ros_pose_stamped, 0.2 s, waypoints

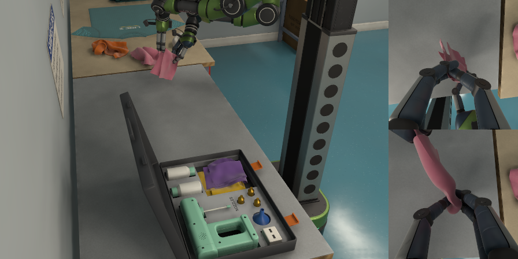R 478 -299 121, 55 0 -84, 13 -99 8, 0, tips 0 -8 147, 12 6 147, -12 5 148. L 543 -269 195, 9 1 -100, -25 -97 -4, 0, tips 0 -1 142, 12 2 146, -12 -12 145. Base. Camera 757 1422 884, -18 -81 -56, -98 21 0
right_pose: {position: {x: 0.4776, y: -0.2987, z: 0.1208}, orientation: {x: 0.956, y: 0.071, z: 0.284, w: 0.020}}
right_gripper: {position: 0.0000}
right_thumb: {thumb_x: 0.0000, thumb_y: -0.0076, thumb_z: 0.1466}
right_index: {index_x: 0.0115, index_y: 0.0056, index_z: 0.1473}
right_middle: {middle_x: -0.0115, middle_y: 0.0055, middle_z: 0.1478}
left_pose: {position: {x: 0.5428, y: -0.2687, z: 0.1950}, orientation: {x: -0.991, y: 0.126, z: -0.046, w: 0.012}}
left_gripper: {position: 0.0000}
left_thumb: {thumb_x: 0.0000, thumb_y: -0.0009, thumb_z: 0.1421}
left_index: {index_x: 0.0115, index_y: 0.0019, index_z: 0.1456}
left_middle: {middle_x: -0.0115, middle_y: -0.0122, middle_z: 0.1446}
base: {forward: 0.0000, left: 0.0000, turn_left: 0.000}

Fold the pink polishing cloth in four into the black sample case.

right_pose: {position: {x: 0.4694, y: -0.2965, z: 0.1287}, orientation: {x: 0.958, y: 0.071, z: 0.277, w: 0.019}}
right_thumb: {thumb_x: 0.0000, thumb_y: 0.0221, thumb_z: 0.1280}
right_index: {index_x: 0.0115, index_y: -0.0174, index_z: 0.1348}
right_middle: {middle_x: -0.0115, middle_y: -0.0184, middle_z: 0.1346}
left_pose: {position: {x: 0.5424, y: -0.2684, z: 0.1949}, orientation: {x: -0.990, y: 0.133, z: -0.044, w: 0.013}}
left_gripper: {position: 0.0007}
left_thumb: {thumb_x: 0.0000, thumb_y: -0.0200, thumb_z: 0.1295}
left_index: {index_x: 0.0115, index_y: 0.0200, index_z: 0.1351}
left_middle: {middle_x: -0.0115, middle_y: 0.0000, middle_z: 0.1394}
base: {forward: 0.0000, left: 0.0005, turn_left: 0.000}
